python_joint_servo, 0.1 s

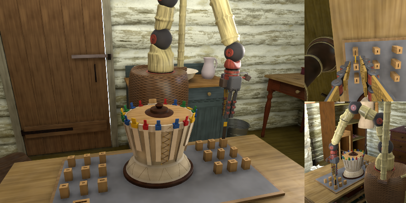R joints -11 13 42 99 -1 26 117, 498 92 192, 0 -1 -100, 96 -26 0, 22. Torso joints 413. Base. Camera 1141 -642 551, -84 44 -32, 47 88 0
arm.servo_j([-0.196, 0.222, 0.738, 1.732, -0.012, 0.451, 2.045])
arm.gripper.move(0.022)
torso.move(0.413)
base.move(0.000, 0.000, 0.000)

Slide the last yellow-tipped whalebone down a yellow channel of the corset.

arm.servo_j([-0.191, 0.229, 0.743, 1.727, 0.004, 0.440, 2.017])
arm.gripper.move(0.013)
